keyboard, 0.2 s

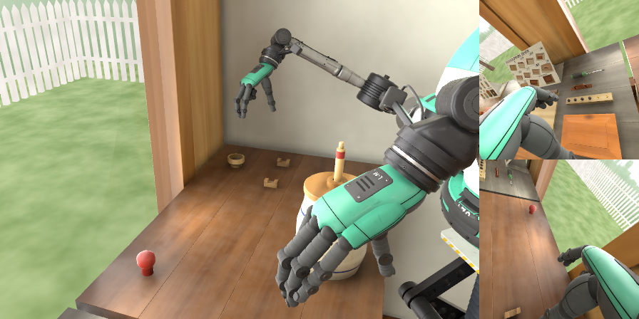R 51 399 1192, 7 99 -12, -87 0 -50, 94, tips 15 -7 124, 24 101 125, 7 101 126, -9 40 66, -21 39 60. L 107 315 371, 0 100 0, 98 0 18, 96, tips 15 12 123, 21 -106 124, 4 -106 125, -13 -107 122, -28 -104 102. Base. Camera 652, 0 42 91, 100 1 0

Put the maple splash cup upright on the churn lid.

R> a14 f37 w36 e5 x1
